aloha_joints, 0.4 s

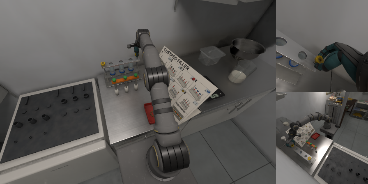R joints 8 53 -7 42 8 47 -3, 705 -102 200, 3 1 -100, 98 -18 3, 26, tips 13 20 104, 20 58 105, 5 59 105. Torso joints 594. Base. Head -19 52. Camera 12 133 690, 59 -21 -78, -33 -94 0
[0.138, 0.928, -0.115, 0.727, 0.143, 0.816, -0.050, 0.32, 0.013, 0.020, 0.104, 0.020, 0.058, 0.105, 0.005, 0.059, 0.105, 0.594, 0.000, 0.000, 0.000, -0.338, 0.899]

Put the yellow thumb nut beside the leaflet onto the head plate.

[0.138, 0.935, -0.114, 0.732, 0.143, 0.802, -0.050, 0.14, 0.014, 0.026, 0.103, 0.019, 0.054, 0.104, 0.005, 0.056, 0.104, 0.594, 0.000, 0.000, -0.001, -0.338, 0.899]
